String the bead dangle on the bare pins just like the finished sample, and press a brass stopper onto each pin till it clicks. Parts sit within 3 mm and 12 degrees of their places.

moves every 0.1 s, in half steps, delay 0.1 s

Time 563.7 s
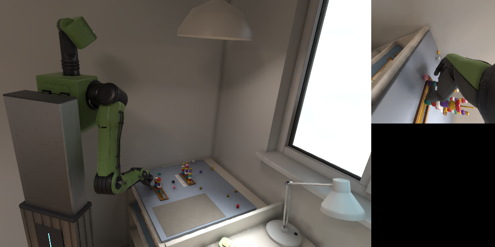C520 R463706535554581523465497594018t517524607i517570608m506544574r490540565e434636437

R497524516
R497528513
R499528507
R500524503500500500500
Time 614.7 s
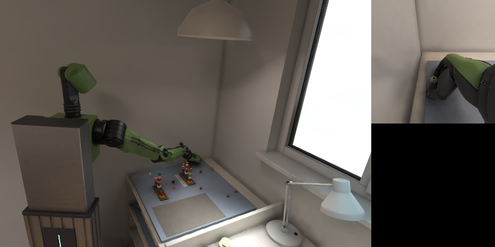C520 R530715627494586551599498515011t517529606i517565608m506544574r490541566e473654537

Rt501502500i501495500
Rt501503500i501495500
Rt500500499i500499499
Rt500502499i500498498m500500497r500500497
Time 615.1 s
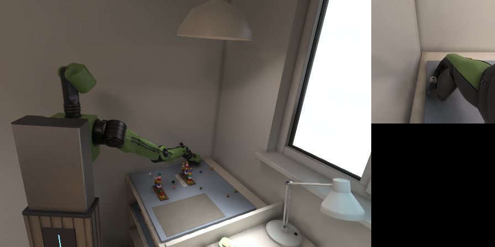C520 R530715627494586551599498515007t518530607i518560609m507544574r490541566e473654537

hold
R498494501t500504499i501496499m500500497
R498486501m500500497r500500497
R500476500499502498500t500502499m500500497
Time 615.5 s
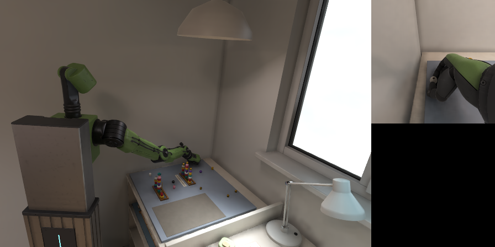C520 R530715628494586551599498515006t518531606i518560608m507544571r490541563e473655537

R500472500500504500500m500500497r500500497
R500476500500504500500
Ri500496498m500500498r500501498
hold
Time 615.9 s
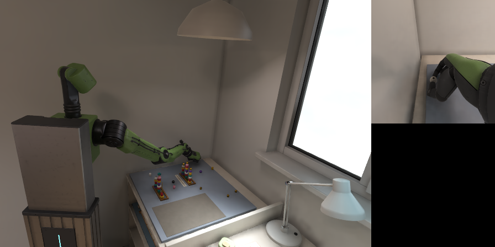C520 R531710627496586551599497513006t518532607i518560609m507544568r490541560e474656535

R498500501
hold
R497496499
R499490498e500492500
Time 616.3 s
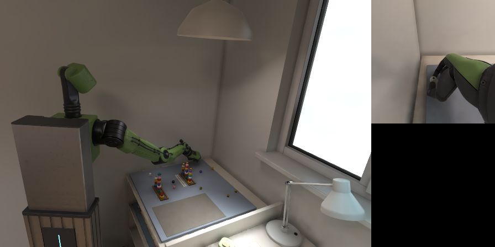C520 R530710628496586551599497513006t518532607i518560608m507544566r490542559e474656535

R500480500e500480500
R500470500e499468503
R500462500e500462500
R500454500e502458499
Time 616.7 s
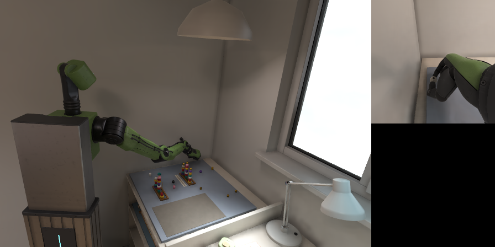C520 R530705628496586551599497513006t518532607i518560609m507544566r490542559e474652534

R500446500e502458496
R499446498e502458496
R499450498e501456497
R499454498e500454500
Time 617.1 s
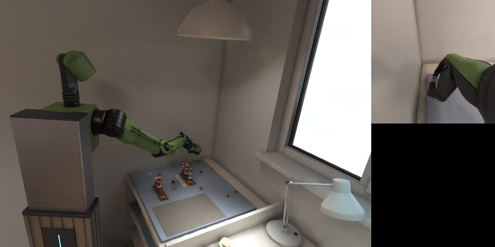C520 R530694628496586551599497513006t518532607i518560608m507544566r490542559e474644534

R500454500e500454500
R500456500e499454503
R500456500e499454503
R500454500e500454500
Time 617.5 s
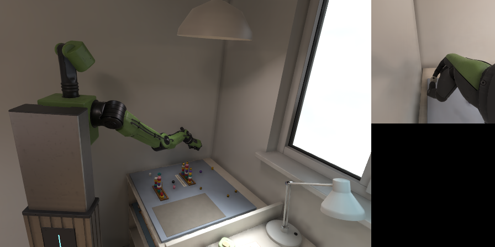C520 R530685627496586551599497513006t518532607i518560609m507544566r490542559e474634534

R500452500e500456500
R500452500e500456500
R500454500e500456500
R500454500e500456500
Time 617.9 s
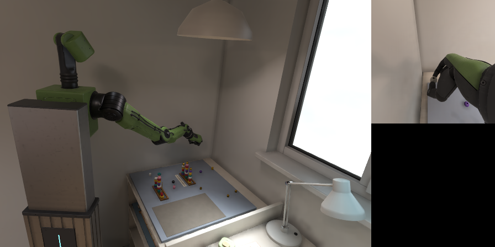C520 R530675628496586551599497513006t518532607i518560609m507544566r490542559e474624534

R499454498e500456500
R499452498e500454500
R499454498e500454500
R500454500e500454500
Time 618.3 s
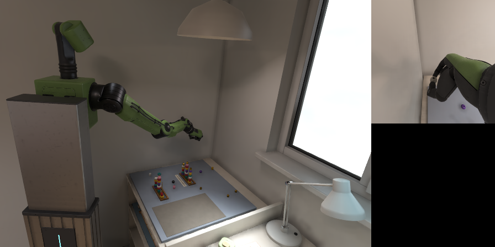C520 R530665628496586551599497513006t518532607i518560608m507544566r490542559e474615534

R500454500e500454500
R500454500e500454500
R500454500e500454500
R500460500e499454503
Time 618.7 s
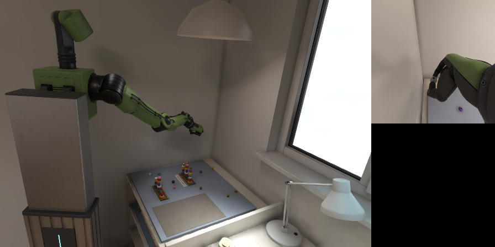C520 R530656627496586551599497513006t518532607i518560608m507544566r490542559e474605534

R500468500e498456504
R500480500e498470504
R498490501e498486501
R498496501
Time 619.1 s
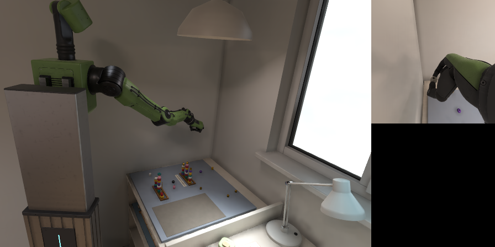C520 R531650627496586551599497513006t518532607i518560608m507544566r490542559e474596534

hold
hold
hold
R504500488499496496500
R508504473499492488500
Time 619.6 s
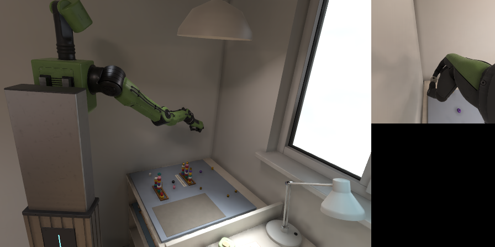C520 R530650627496586551599497513006t518532607i518560608m507544566r490542559e474596534

R512520451499484481500
R516534434502478477500t499501499i501495497
R511546423503472476500
R504546417502470477500
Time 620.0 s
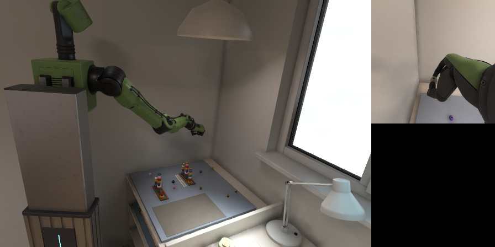C520 R533655616502586551595483525006t517531607i518560608m507544566r490542559e478602522

R494548412501468480500
R487546410498466482500
R479546405497464485500
R474542404495464489500
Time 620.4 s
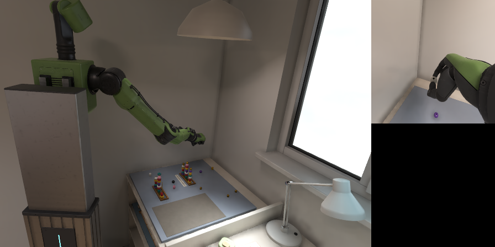C520 R532664598502586551583471547006t517531607i518560608m507544566r490542559e484606500

R466540403496464493500
R458536403493464497500
R454532403493466500500
R451528405492466503500
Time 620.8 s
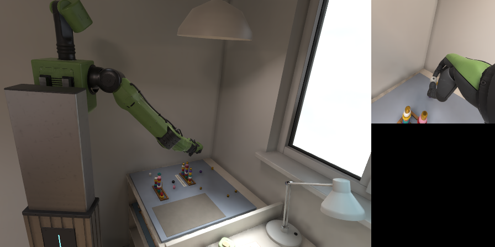C520 R525673578493588547567470568006t517531607i518560608m507544566r490542559e489603482

R448524405491466504500
R445522404492468506500
R444518407491470508500
R443514408491472511500
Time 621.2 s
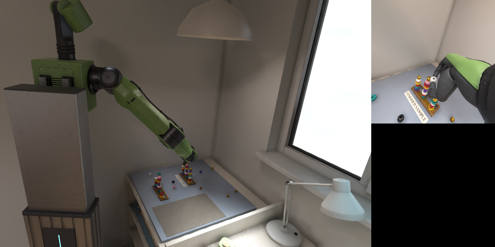C520 R514678559480590538550476583006t517531607i518560608m507544566r490542559e492596468

R441510409492474513500
R440508408490476514500
R440506408491478516500
R440502411491480516500
